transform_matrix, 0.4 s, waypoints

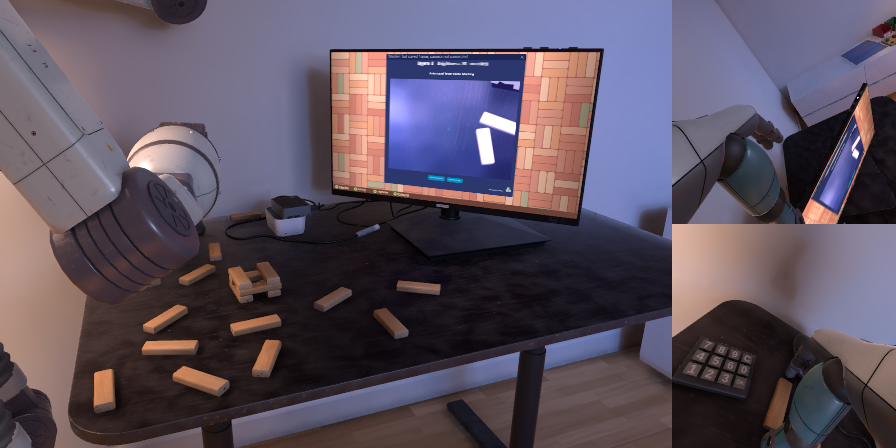R 400 187 23, 0 -1 -100, 24 97 -1, 58, tips 22 4 153, 21 111 155, 9 55 93. L 814 33 599, 0 0 -100, -100 0 0, 119, tips 21 14 152, 30 -130 154, 6 -130 154. Camera 142 -918 424, 47 82 -32, 86 -50 -1
right matrix: -0.971 0.240 0.002 0.400 0.240 0.971 -0.010 0.187 -0.004 -0.010 -1.000 0.023; gripper: 0.058; thumb: 0.022 0.004 0.153; index: 0.021 0.111 0.155; middle: 0.009 0.055 0.093
left matrix: -0.002 -1.000 -0.004 0.814 -1.000 0.002 -0.002 0.033 0.002 0.004 -1.000 0.599; gripper: 0.119; thumb: 0.021 0.014 0.152; index: 0.030 -0.130 0.154; middle: 0.006 -0.130 0.154

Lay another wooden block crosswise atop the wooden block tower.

right matrix: -0.971 0.240 0.002 0.400 0.240 0.971 -0.010 0.187 -0.004 -0.009 -1.000 0.020; index: 0.022 0.112 0.155
left matrix: -0.001 -1.000 -0.004 0.814 -1.000 0.001 -0.002 0.033 0.002 0.004 -1.000 0.599; thumb: 0.021 0.013 0.152
